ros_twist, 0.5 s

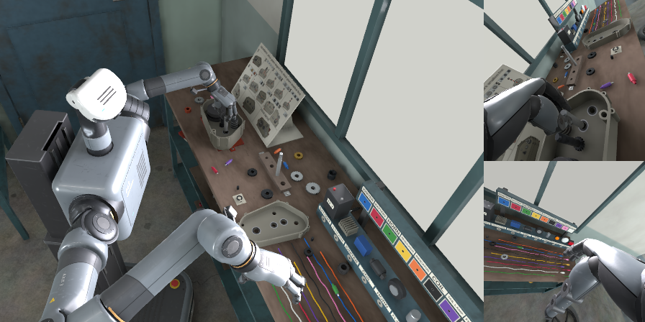R 517 -299 450, 0 0 -100, 100 0 0, 96, tips 17 -13 122, 29 106 123, 6 107 125, -18 107 121. L 323 581 126, 6 -2 -100, -93 35 -6, 7, tips 17 -35 123, 25 -59 125, 6 -58 125, -14 -42 56. Base. Camera 451 -707 1303, -2 66 -75, 99 9 5

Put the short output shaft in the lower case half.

right_twist: {linear: {x: 0.000, y: 0.000, z: 0.000}, angular: {x: 0.00, y: 0.00, z: 0.00}}
right_gripper: {position: 0.096}
right_thumb: {thumb_x: 0.000, thumb_y: 0.000, thumb_z: 0.000}
right_index: {index_x: 0.000, index_y: 0.000, index_z: 0.000}
right_middle: {middle_x: 0.000, middle_y: 0.000, middle_z: 0.000}
right_ring: {ring_x: 0.000, ring_y: 0.000, ring_z: 0.000}
left_twist: {linear: {x: -0.001, y: 0.000, z: -0.022}, angular: {x: -0.02, y: -0.02, z: 0.00}}
left_gripper: {position: 0.000}
left_thumb: {thumb_x: 0.000, thumb_y: 0.000, thumb_z: 0.000}
left_index: {index_x: 0.000, index_y: 0.000, index_z: 0.000}
left_middle: {middle_x: 0.000, middle_y: 0.000, middle_z: 0.000}
left_ring: {ring_x: 0.000, ring_y: 0.000, ring_z: 0.000}
cmd_vel: {linear: {x: 0.000, y: 0.000}, angular: {z: 0.000}}
